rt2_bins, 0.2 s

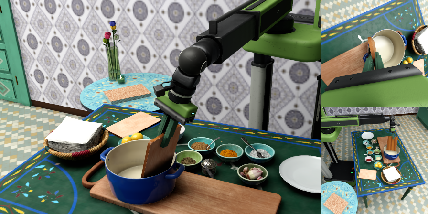R 872 91 230, 20 -29 -94, 1 -96 30, 9. Camera 1572 763 800, -65 -63 -43, -67 74 -5

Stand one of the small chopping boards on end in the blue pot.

0 128 124 125 147 129 128 255
